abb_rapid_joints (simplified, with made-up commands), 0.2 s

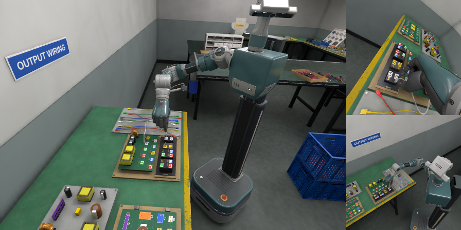R joints 43 52 -44 114 70 -65 7, 502 -103 892, -5 13 -99, 73 68 5, 4, tips 15 33 125, 16 60 125, 6 44 75, -10 41 66, -21 39 59. Torso joints 653. Base. Camera 942 457 1425, -55 -64 -54, -78 62 5
MoveAbsJ [43.2,51.9,-44.3,114.2,69.8,-65.2,7.3], v10, fine, tool0;
g_MoveTo 3.8;
Set_thumb [14.7,33.2,124.5];
Set_index [15.7,60.1,125.4];
Set_middle [6.1,44.1,74.7];
Set_ring [-9.8,40.5,65.6];
Set_little [-21.1,39.1,59.3];
Set_torso [653.4];
Set_base [0.0,0.0,0.0];

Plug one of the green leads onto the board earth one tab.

MoveAbsJ [45.2,51.4,-43.8,114.3,70.8,-67.2,8.1], v100, fine, tool0;
g_MoveTo 4.1;
Set_thumb [15.4,32.6,124.4];
Set_index [15.6,60.1,125.4];
Set_middle [6.0,43.8,75.2];
Set_ring [-9.8,40.3,65.8];
Set_little [-20.8,39.0,59.4];
Set_base [0.0,0.1,0.0];
